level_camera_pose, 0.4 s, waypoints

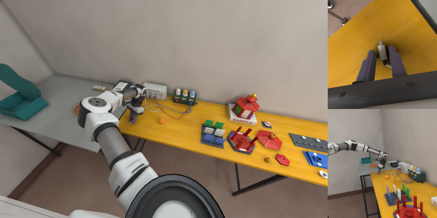R -216 639 501, -30 89 -35, -75 0 66, 25. Camera 654, 0 72 69, 100 0 0
R446660375470589465425500566025

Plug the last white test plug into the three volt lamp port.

R446660375470589465425500566000
